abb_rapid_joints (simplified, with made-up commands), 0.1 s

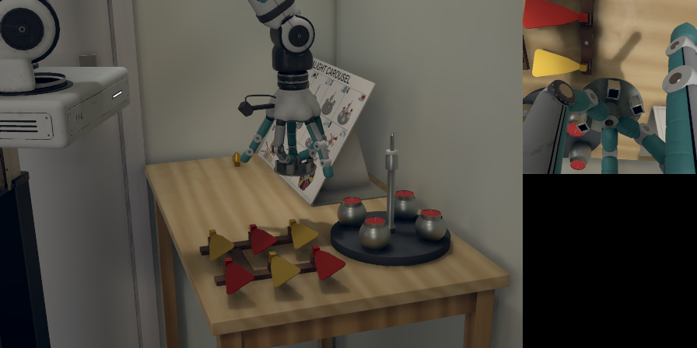R joints -26 33 114 1 33 -40, 490 217 928, 0 1 -100, 42 91 0, 15, tips 0 -15 132, 97 -31 142, 9 12 132, -9 13 132, -93 -30 144. Torso joints 758. Base. Camera 655 -1158 1357, -16 94 -31, 99 16 -3
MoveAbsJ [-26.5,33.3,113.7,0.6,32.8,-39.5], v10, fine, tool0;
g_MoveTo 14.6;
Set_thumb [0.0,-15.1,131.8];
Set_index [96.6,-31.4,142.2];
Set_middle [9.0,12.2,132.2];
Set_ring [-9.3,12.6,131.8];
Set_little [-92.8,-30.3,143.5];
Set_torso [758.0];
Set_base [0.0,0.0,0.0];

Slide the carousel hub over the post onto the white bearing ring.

MoveAbsJ [-23.9,32.7,107.2,0.5,39.9,-34.5], v400, fine, tool0;
g_MoveTo 0.2;
Set_thumb [0.0,-10.0,128.2];
Set_index [99.2,-32.2,140.5];
Set_middle [5.9,7.4,128.9];
Set_ring [-6.0,8.9,128.8];
Set_little [-90.3,-29.2,144.8];
